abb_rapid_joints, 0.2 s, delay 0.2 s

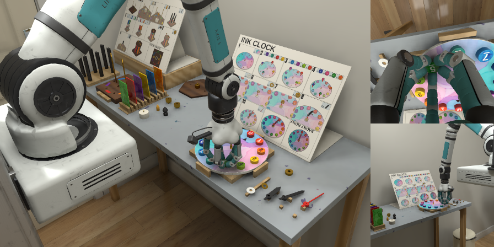R joints -1 45 120 0 15 -27, 481 9 51, 0 0 -100, 88 47 0, 18, tips 0 -17 146, 17 -5 146, 10 14 146, -10 14 146, -16 -5 146. Torso joints 812. Base. Camera -62 -584 721, 48 68 -55, 79 -61 -7
MoveAbsJ [-1.1,44.6,120.2,0.5,14.9,-27.5], vmax, fine, tool0;
g_MoveTo 18.0;
Set_thumb [0.0,-16.7,145.5];
Set_index [16.5,-4.7,145.7];
Set_middle [10.3,14.0,145.8];
Set_ring [-9.6,13.9,145.9];
Set_little [-15.7,-5.2,145.7];
Set_torso [812.3];
Set_base [0.0,0.0,0.0];

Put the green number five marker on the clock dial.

MoveAbsJ [-1.4,45.4,119.7,-1.6,15.0,-25.6], vmax, fine, tool0;
g_MoveTo 3.3;
Set_thumb [0.0,6.3,130.4];
Set_index [-15.6,6.0,119.8];
Set_middle [-9.7,-13.6,120.3];
Set_ring [9.7,-13.8,119.6];
Set_little [15.6,5.2,120.4];
